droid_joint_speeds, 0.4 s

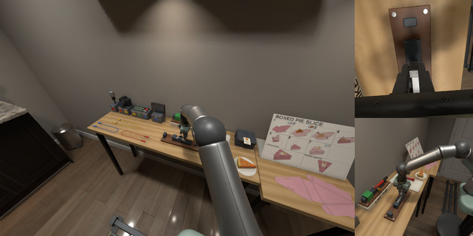R joints -38 48 -11 71 9 62 116, 586 331 76, 0 -1 -100, -100 0 0, 15. Torso joints 502. Camera 14 180 688, 75 28 -60, 35 -94 0

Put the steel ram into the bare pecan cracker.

[-0.09, 0.17, 0.02, -0.34, 0.02, 0.16, 0.14, 0.93, 0.000]
